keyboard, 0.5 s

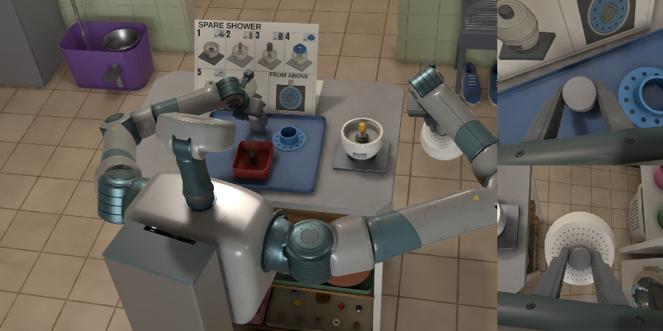R 384 1296 1420, 29 88 38, 92 -15 -35, 37. L -134 1488 1742, 23 85 48, 90 0 -43, 49. Base. Camera 1537, -8 70 71, 99 11 0

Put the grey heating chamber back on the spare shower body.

R> x10 L> d3 r70 s2 e4 x10
